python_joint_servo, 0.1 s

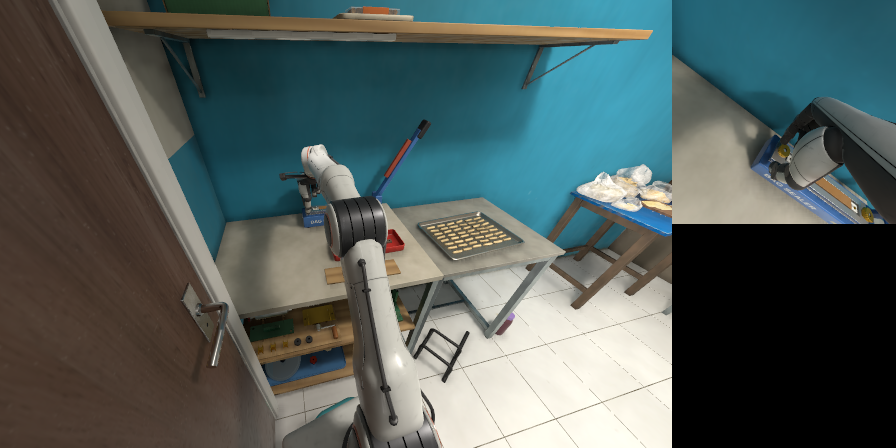R joints 9 38 60 -11 51 -18, 850 -98 904, 1 0 -100, 99 -11 1, 22, tips 23 36 176, 22 99 178, 9 62 105, -14 57 94, -30 55 85. Torso joints 341. Camera 22 122 1423, 74 -32 -59, -40 -92 0
arm.servo_j([0.161, 0.664, 1.054, -0.188, 0.896, -0.306])
arm.gripper.move(0.022)
arm.move_thumb(0.023, 0.036, 0.176)
arm.move_index(0.022, 0.099, 0.178)
arm.move_middle(0.009, 0.062, 0.105)
arm.move_ring(-0.014, 0.057, 0.094)
arm.move_little(-0.030, 0.055, 0.085)
torso.move(0.341)

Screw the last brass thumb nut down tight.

arm.servo_j([0.197, 0.736, 0.938, -0.178, 0.958, -0.369])
arm.move_thumb(0.022, 0.036, 0.176)
arm.move_index(0.021, 0.097, 0.178)
arm.move_ring(-0.014, 0.057, 0.093)
